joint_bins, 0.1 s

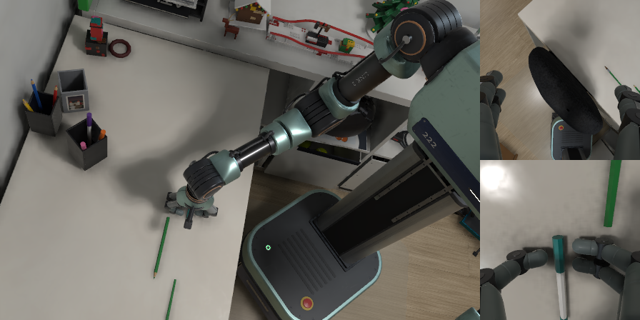R joints 9 7 77 7 -86 44, 461 -289 2, 0 0 -100, 70 -71 -1, 25, tips 0 -22 130, 12 21 131, -12 21 131. L joints 48 3 88 9 -115 93, 654 238 395, 35 -9 -93, -2 -100 9, 126, tips 0 75 145, 12 -74 147, -12 -74 147. Torso joints 787. Camera 836 -48 1266, -41 -21 -89, -79 57 23

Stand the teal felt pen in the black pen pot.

128 128 127 128 129 128 51 128 128 128 128 128 128 128 128 128 128 128 128 128 128 128 255 128 128 128 128 128 128 128 128 128 128
